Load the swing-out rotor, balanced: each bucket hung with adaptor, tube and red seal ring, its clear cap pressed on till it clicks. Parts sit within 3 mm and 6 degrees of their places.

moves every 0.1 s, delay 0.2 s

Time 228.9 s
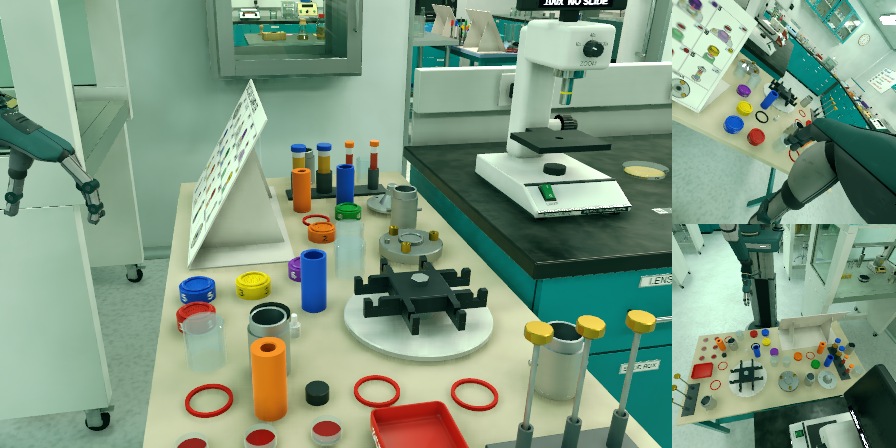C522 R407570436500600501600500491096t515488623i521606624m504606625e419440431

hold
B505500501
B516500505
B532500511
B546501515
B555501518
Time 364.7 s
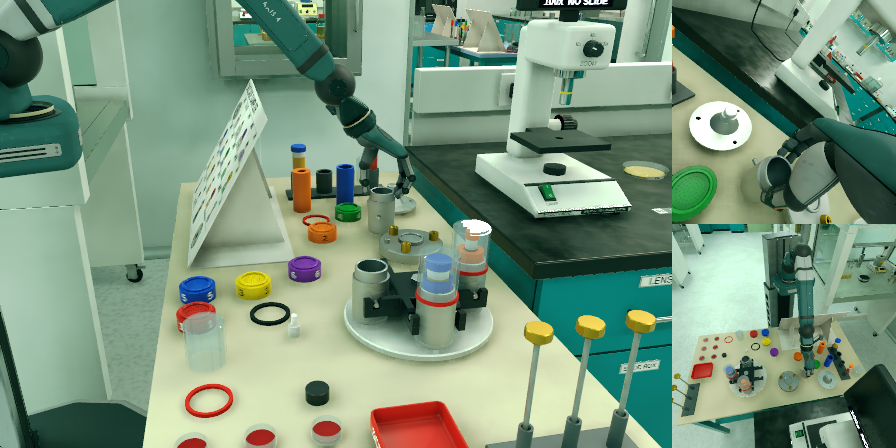C522 R524597534493600503599507510048t515515625i522577626m504578625e435483516

hold
hold
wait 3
R499499500498497498500
R498498501497494496500
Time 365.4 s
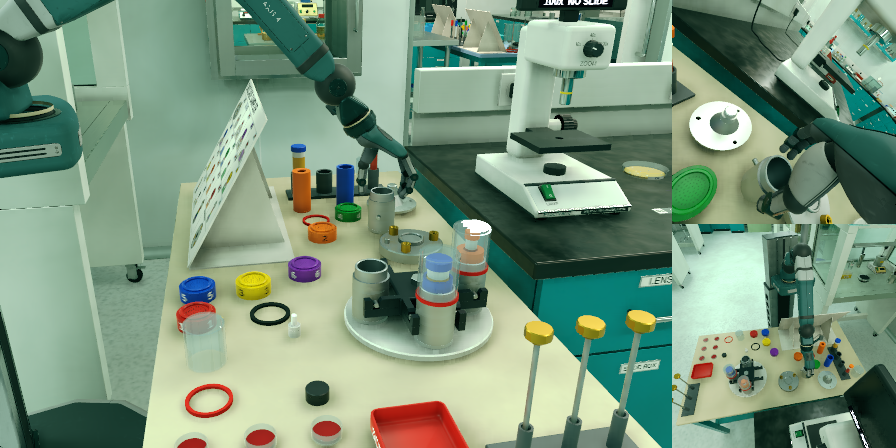C522 R524597534493600502599507510064t515507625i522586626m504586625e435483516

R498498502496492495500
R498498502495491494500
R498497502493489495500
R499496502491486496500
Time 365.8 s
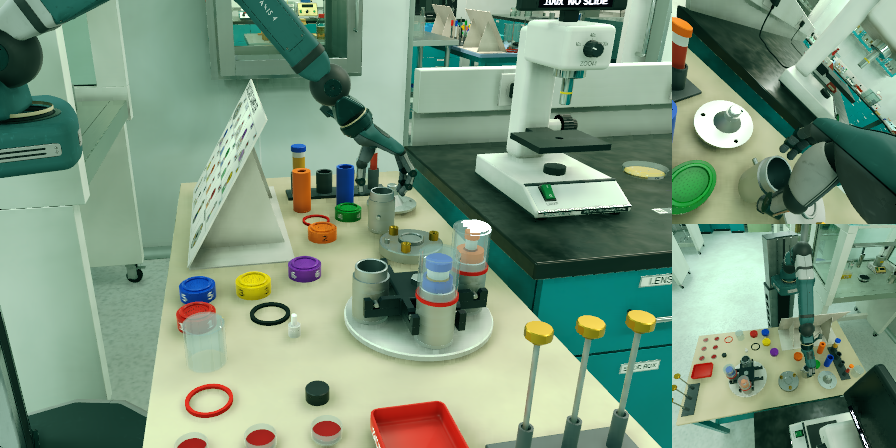C522 R524597534499600497598502519064t515507625i522586626m504586625e434482517

R499496502490485497500
R499497502490485497500
R499497502490486496500
R498498502491487495500
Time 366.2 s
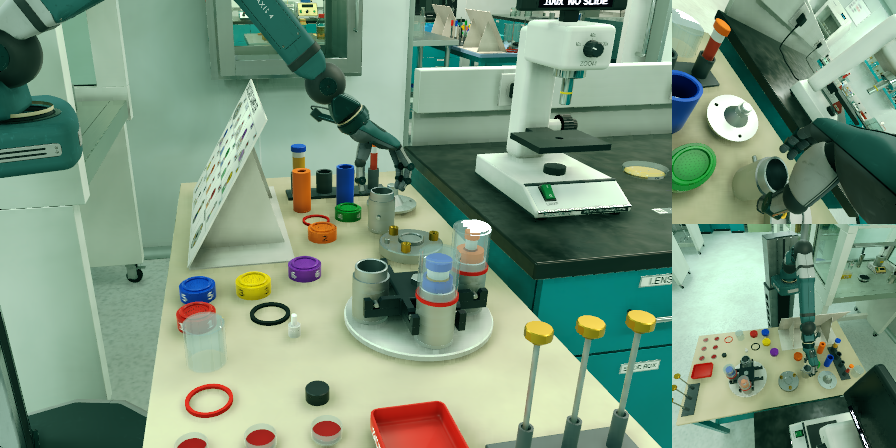C522 R523595535506599485593500537064t515507625i522586626m504586625e433481517

R498499501494492497500
hold
hold
R500502499
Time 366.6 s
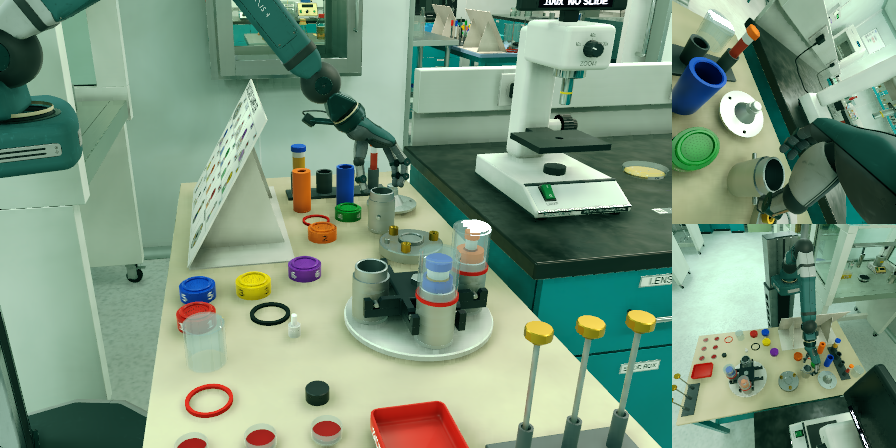C522 R523594535514596476586500551064t515507625i522586626m504586625e432480518

R500504499
R500505499
R500505500t500504500i500496500m500495500
R500504500
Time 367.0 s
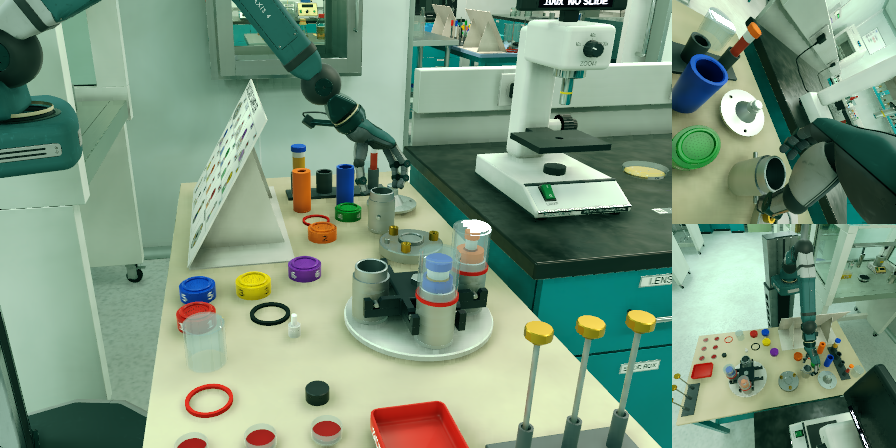C522 R523595535514596476586500551064t515507625i522586626m504586625e433480518

R500504500t500504500i500496500m500495500
Rt500504500i500496500m500496500
R500501500t500504500
Rt500504500i500495500m500495500
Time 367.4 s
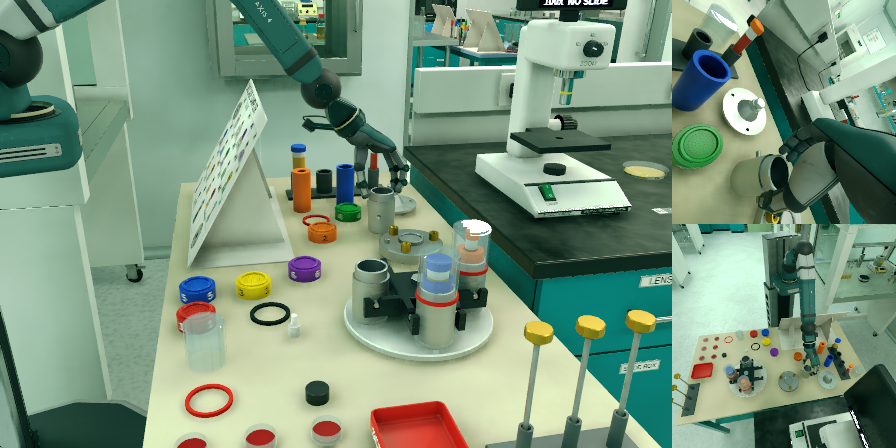C522 R523597535514596476586500551055t515511625i521581626m504580626e433481518

Rt500504500i500495500m500495500
Rt500504500i500495500m500495500
Rt500504500i500494500m500499500
Rt500504500i500494500
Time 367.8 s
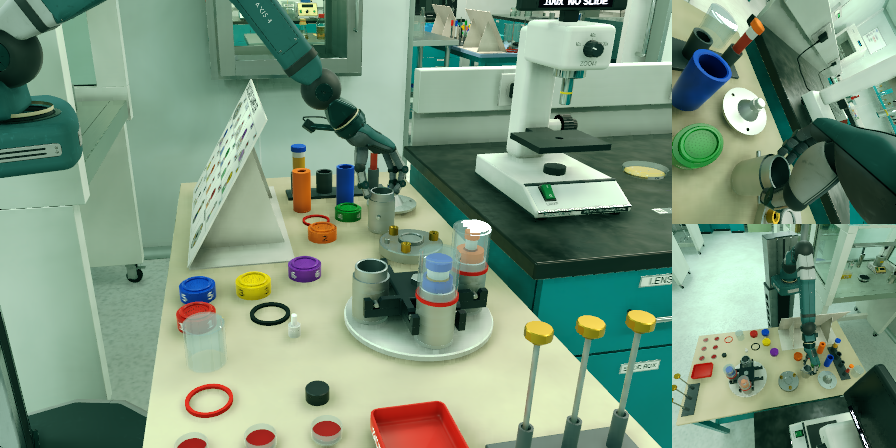C522 R523597535514596476586500551045t515516625i521576626m504575626e434481518

Rt500502499i500498499m500498499
R500500500501501500500t500504499i499498499
R500500499504505502500
R501500499507509503500t500505500i500497500m500498500
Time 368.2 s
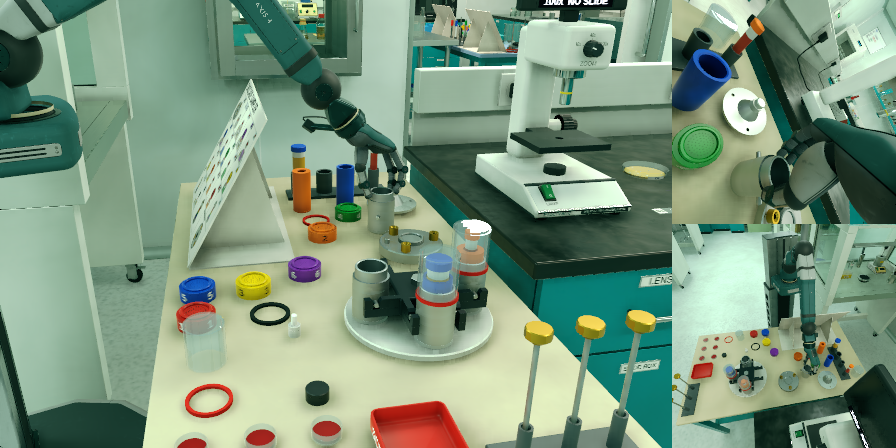C522 R523597535514596476586500551043t515516624i522574626m504575625e433481518

R501499498508512504500i500497500
R501499498509513504500
R501499498509514504500
R501500499509514503500
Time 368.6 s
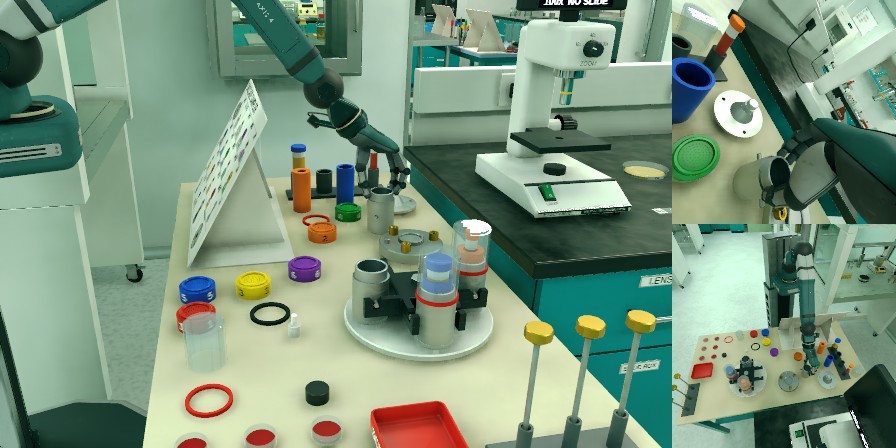C522 R523597534507599484592500539042t515517625i521574626m504575625e434482518

R501500498509514502500
R501500498509514502500
R501500498510514502500
R500500498510514501500
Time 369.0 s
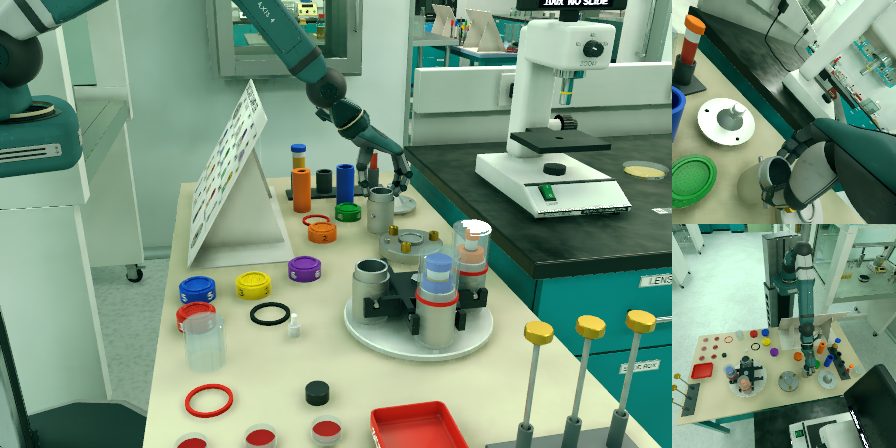C522 R523597534501600497598500520042t515517625i521573626m504575625e434482517

R500500497510513500500
R500500497510513500500
R500500498510513500500
R499500498510513500500
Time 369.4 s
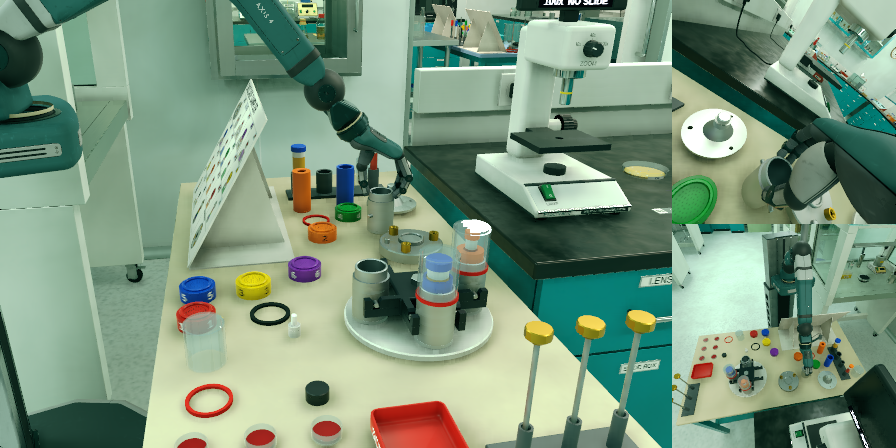C522 R523597534501599511600499500042t515517625i521573626m504575625e434482516

R499500498510512499500
R499500498509511498500
R500500499506507499500
hold
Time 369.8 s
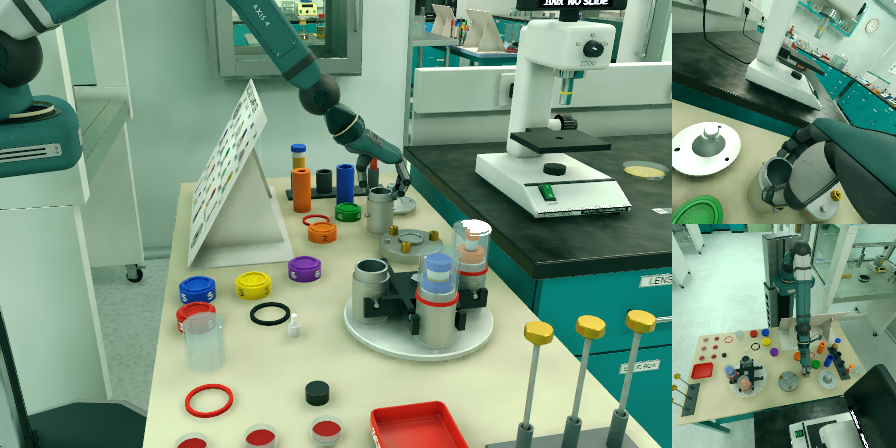C522 R523597534505597525598500481042t515517625i521573626m504575625e434481515

Rt502504499
hold
Rt501506499i500497499m500497499
R500500500t501512499i500493499m500495499
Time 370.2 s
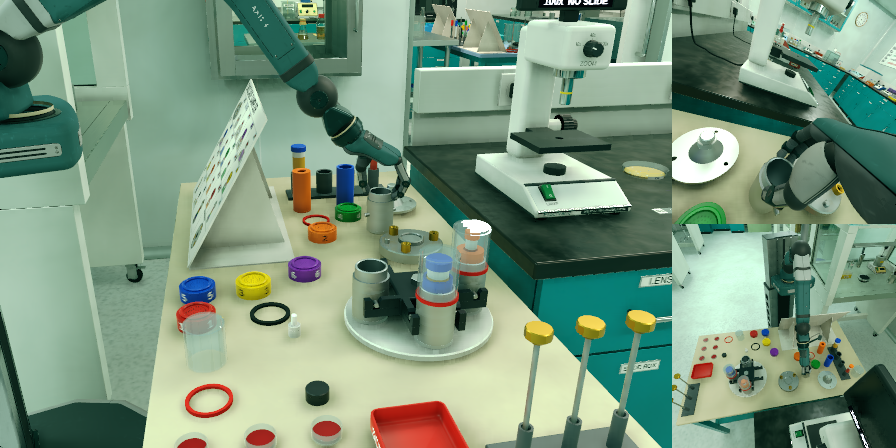C522 R523597534506596528597500477042t515517624i521573626m504575625e434481515

Rt501518497i499489498m500493499
Rt501519496m501493498
R500498499t501520496i499488497m501492498
R500492498500500500500
